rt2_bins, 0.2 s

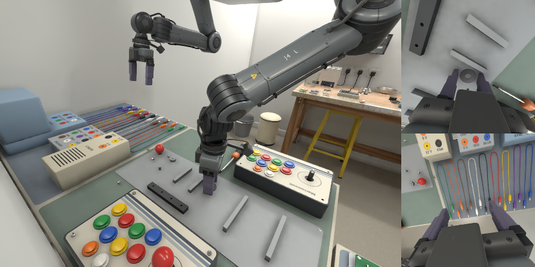R 275 -290 223, 17 0 -99, 0 -100 0, 94. L 401 167 12, 0 0 -100, -94 -35 0, 45. Base. Camera 750 375 400, -71 -51 -48, -60 80 4

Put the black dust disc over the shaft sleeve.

0 128 128 128 128 128 128 0 129 128 128 128 128 126 144 128 128 128
